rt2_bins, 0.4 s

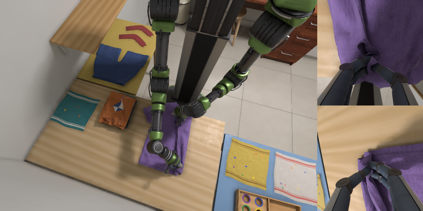R 641 45 41, 20 36 -91, 0 -93 -36, 0, tips 0 -6 145, 12 5 148, -12 6 145. L 343 -17 60, -1 1 -100, -5 -100 -1, 0, tips 0 10 145, 12 -3 147, -12 -4 147. Base. Camera 727 -52 1081, -39 -11 -91, -30 95 1

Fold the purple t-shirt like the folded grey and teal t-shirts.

0 128 125 126 131 127 128 255 128 128 128 128 128 128 128 128 128 128 119 122 128 128 123 255 128 128 128 128 128 128 128 128 128 128 128 128
